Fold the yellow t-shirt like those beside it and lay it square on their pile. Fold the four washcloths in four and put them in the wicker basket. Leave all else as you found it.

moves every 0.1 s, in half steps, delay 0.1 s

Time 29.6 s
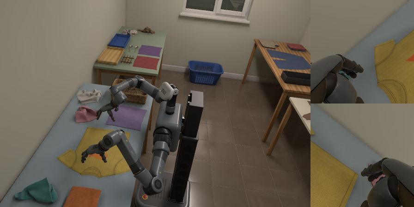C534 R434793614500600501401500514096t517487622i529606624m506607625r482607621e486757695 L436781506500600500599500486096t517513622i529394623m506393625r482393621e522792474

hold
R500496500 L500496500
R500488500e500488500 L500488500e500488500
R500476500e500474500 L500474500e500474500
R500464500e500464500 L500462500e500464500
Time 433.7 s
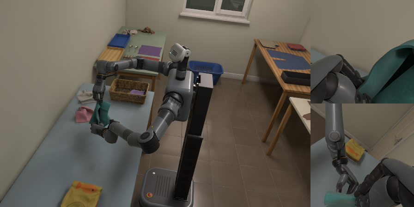C534 R431735589499600500482500402000t516540623i524551625m506552625r487547621e485709683 L426776580493534594600500508000t517465625i524448626m506449626r487451621e511720483

Lt504468486i498519491m500510494
Lt504466485i498520491m500511494
hold
hold
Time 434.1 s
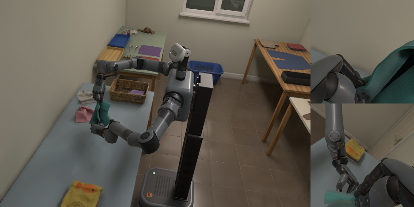C534 R431735589499600500482500402000t516540623i524551625m506552625r487547621e485709683 L426776580493534594600500508000t516463624i524450625m506450625r487452621e511720483

hold
hold
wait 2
R500500503
R502506513500502500500 L500492500500502497500
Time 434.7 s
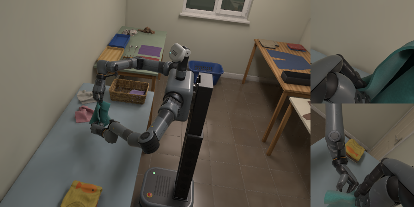C534 R431735589499600500482500402000t516540623i524551625m506552625r487547621e485709683 L426776580493534594600500508000t516463624i524450625m506450625r487452621e511720483

R505512524 L499484499500504497500
R505520535 L497476497500508497500
R505524544499502499500 L497470494500508497500
R504526548 L496466493501510496500
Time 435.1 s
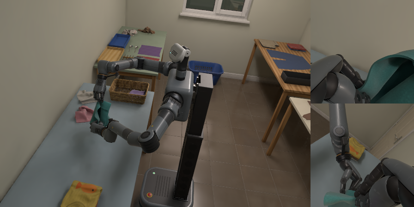C534 R432738595499600500481500402000t516540623i524551625m506552625r487547621e488712689 L426772580497534594600498504000t516463624i524450625m506450625r487452621e512717483

R506528549 L496464493500510494500
R506528552501502499500 L496466493500510494500
R507528554 L496462493501510496500
R507528551 L496466493501510496500e504498498
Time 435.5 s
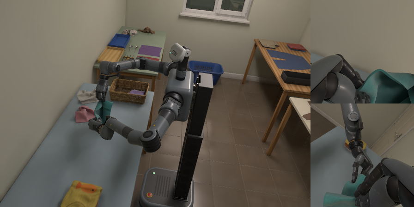C534 R433744606500600500480500402000t516540623i524551625m506552625r487547621e493716698 L425765578505534594600494497000t516463624i524450625m506450625r487452621e514716482

R506526547500502500500 L496468493500510497500
R504520537 L496474496500508497500
R504516528 L498482496500506497500
R502508516 L498488496
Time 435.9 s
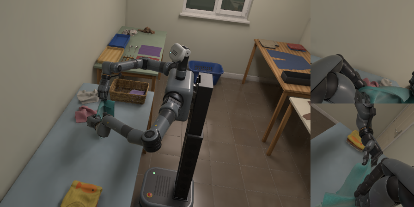C534 R434749615500600500479500402000t516540623i524551625m506553625r487548621e498718703 L425759577512534593599491490000t516462624i524450625m506450625r487452621e514715482

L500496497
Ri498480491
R499500501
Rt505529486
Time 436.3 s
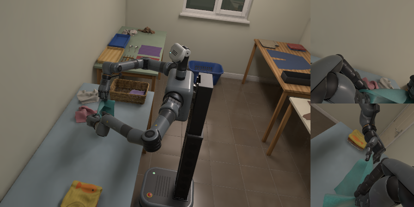C534 R434750616500600500479500402000t516542623i523547624m506554626r487548621e498718704 L425758577513534593599491490000t516462624i524450625m506450625r487452621e514715482

Rm500488494
hold
Rt506525488i499486493m500489494
Rt505511495i500498499m500501498r499508501
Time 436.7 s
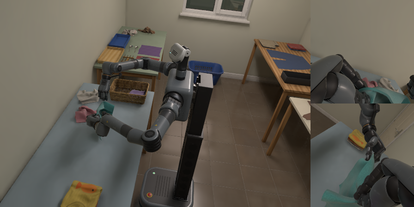C534 R434750616500600500479500402000t513544622i523547624m506551625r487548621e498718704 L425758577513534593599491490000t516462624i524450625m506450625r487452621e514715482

Rt503489501i501515501m500510500r498522502
Rt501477502i502525500m500519501r498522500
Rt501477502m500515500r499514499
Rt501484501i501515500m500513500r499507498
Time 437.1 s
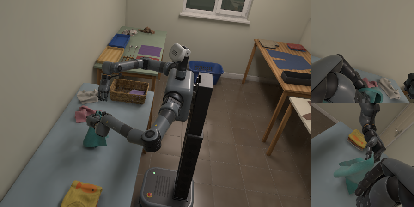C534 R434750616500600500479500402019t515530623i525565625m506566625r486568622e498718704 L425758577513534593599491490000t516462624i524450625m506450625r487452621e514715482

Rr499506499
hold
Rr500502500
hold
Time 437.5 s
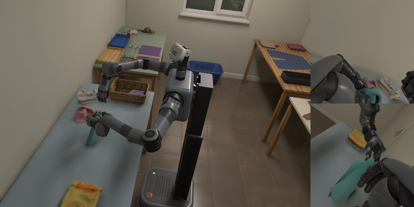C534 R434750616500600500479500402039t516520624i526575625m506575625r485575621e498718704 L425758577513534593599491490000t516462624i524450625m506450625r487452621e514715482

hold
hold
hold
hold
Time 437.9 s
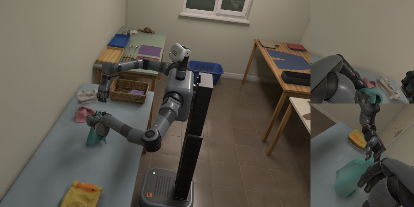C534 R434750616500600500479500402039t516519624i526575625m506575625r485575621e498718704 L425758577513534593599491490000t516462624i524450625m506450625r487452621e514715482

hold
hold
hold
hold
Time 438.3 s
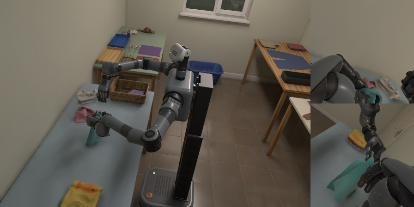C534 R434750616500600500479500402039t516519624i526575625m506575625r485575621e498718704 L425758577513534593599491490000t516462624i524450625m506450625r487452621e514715482

hold
hold
hold
hold
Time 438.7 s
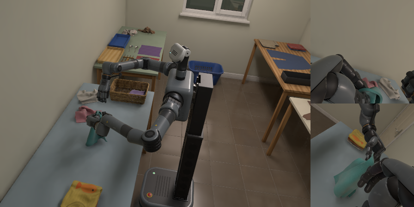C534 R434750616500600500479500402039t516519624i526575625m506575625r485575621e498718704 L425758577513534593599491490000t516462624i524450625m506450625r487452621e514715482

hold
R500494503500506500500 L499494501498506496500
R502490507499512499500 L496488502497510494500
R502488510500514497500e507486513 L493486502496512493500
